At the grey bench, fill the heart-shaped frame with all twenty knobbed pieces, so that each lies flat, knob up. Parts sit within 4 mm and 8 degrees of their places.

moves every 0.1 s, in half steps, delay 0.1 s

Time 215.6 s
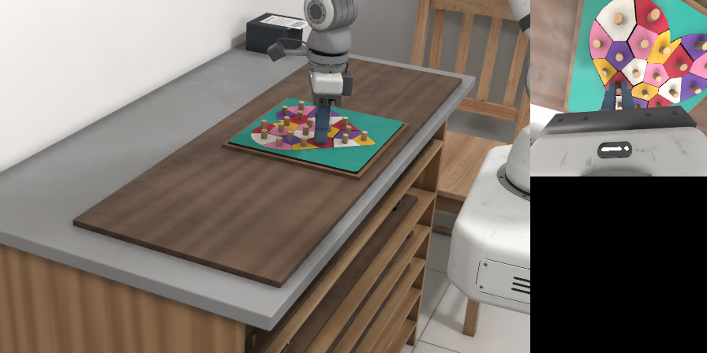C526 R533648597500600500499500600009e566508564

hold
hold
R500500500500500500511
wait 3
R500494500
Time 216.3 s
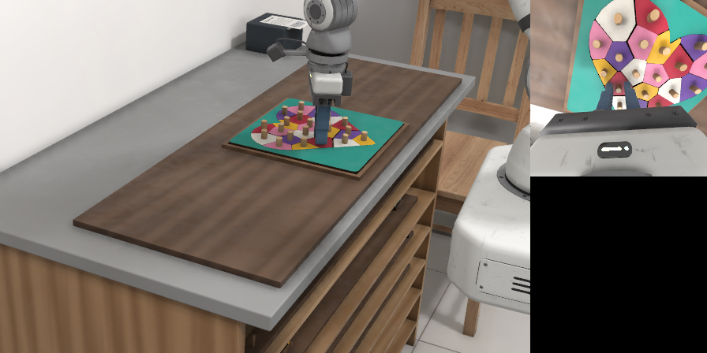C526 R533648597500600500499500600020e566508564

R500482500
R502458501500502500540
R501432503500504500540
R498410513502516501540
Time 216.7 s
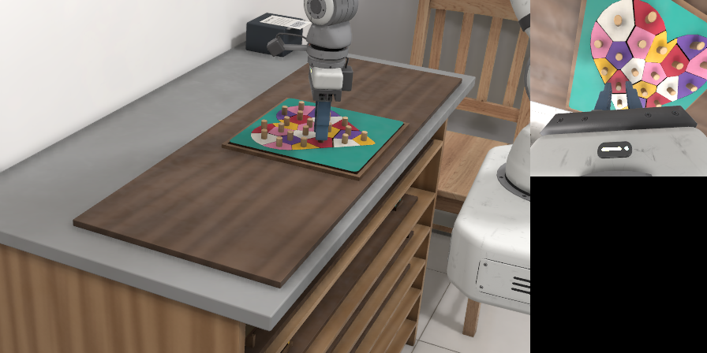C526 R533644597501600499499501600029e568506562

R496400527500530500540
R497408539500546500540
R497426547500554500540
R497454544500550500540
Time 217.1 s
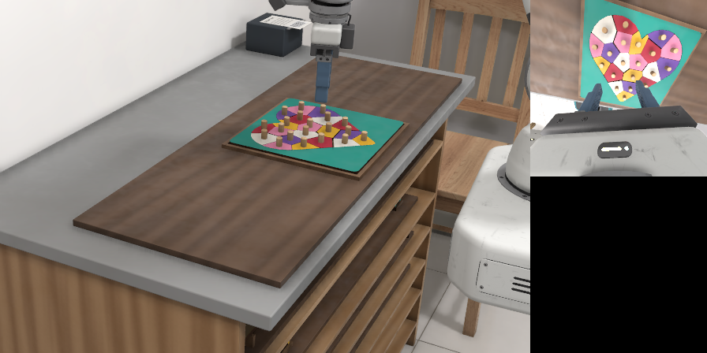C526 R532626601500600500518500598066e577499555

R498478532498538499535
R499494519498522499500
hold
hold
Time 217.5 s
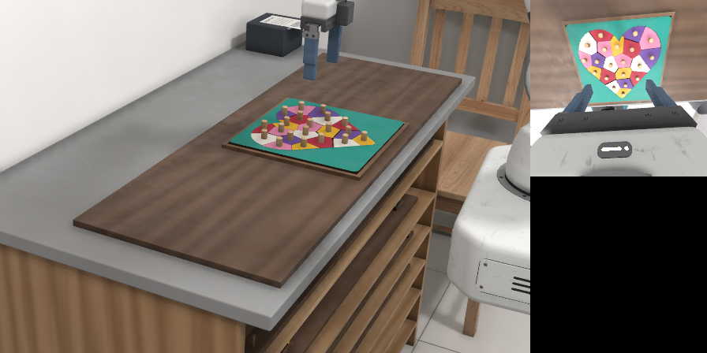C526 R532620608501600500544500590103e578499556

hold
hold
hold
hold
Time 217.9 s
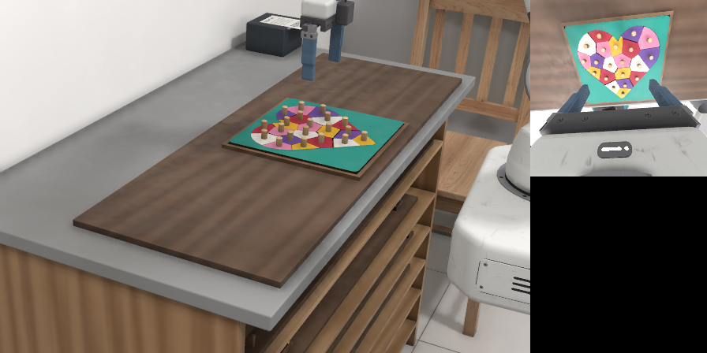C526 R532620608501600500544500590110e578499556

hold
hold
hold
hold
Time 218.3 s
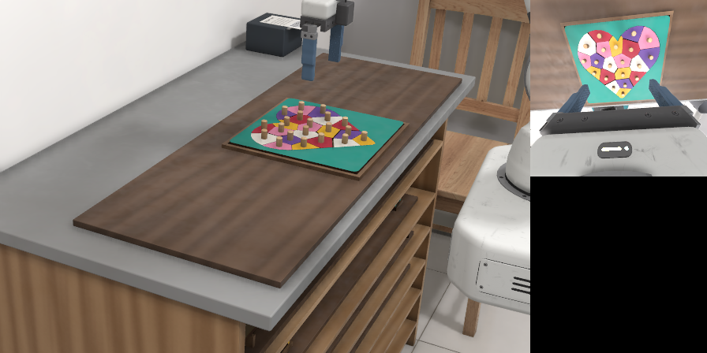C526 R532620608501600500544500590110e578499556

done
